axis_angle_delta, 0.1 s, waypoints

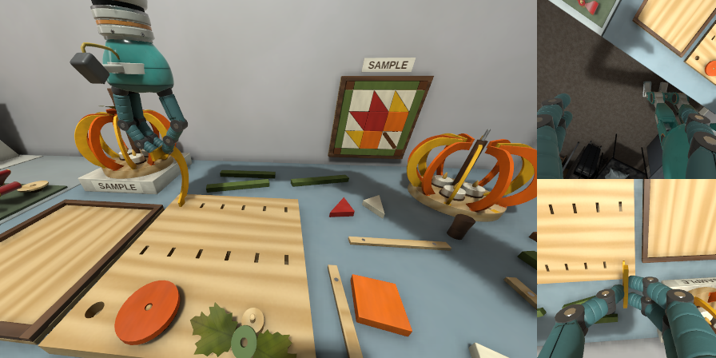R 549 2 136, 8 0 -100, 49 87 4, 0, tips 0 -10 145, 12 8 146, -12 7 147. L 299 371 316, 0 0 -100, 0 -100 0, 126, tips 0 75 145, 12 -74 147, -12 -74 147. Base. Head -25 29. Camera 190 -39 235, 79 -37 -48, -43 -90 0

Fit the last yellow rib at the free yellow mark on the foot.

right position: 0.0 0.0 1.6; rotation: 0.29 -0.30 -0.91 0.8; thumb: 0.0 1.5 -0.7; index: 0.0 -1.1 -0.5; middle: 0.0 -1.1 -0.5
left position: 0.0 0.0 0.0; rotation: 0.09 0.95 -0.31 0.2
base: 0.0 0.0 0.0
head: -0.4 0.0
